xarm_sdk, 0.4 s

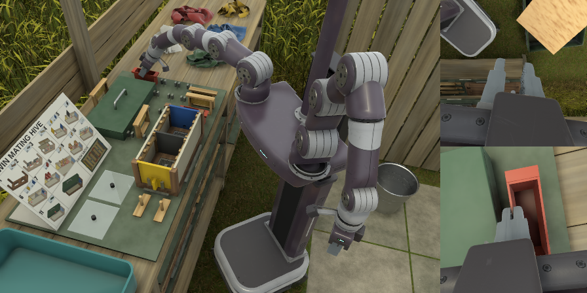R 337 -785 82, 37 -34 -86, -67 -74 0, 2. L 138 436 270, -1 1 -100, 78 63 0, 24. Base. Camera 639 719 1151, -31 -61 -73, -91 42 3
right.set_servo_cartesian([337.0, -785.4, 81.8, -179.9, -30.2, -42.0])
right.set_gripper_position(19)
left.set_servo_cartesian([138.3, 436.2, 270.2, 179.9, -0.6, 129.0])
left.set_gripper_position(217)
base.move(0.0, 0.0, 0.0)

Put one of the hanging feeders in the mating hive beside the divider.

right.set_servo_cartesian([342.9, -771.6, 139.7, -180.0, -30.2, -42.0])
right.set_gripper_position(0)
left.set_servo_cartesian([138.4, 435.9, 270.3, 180.0, -0.6, 129.0])
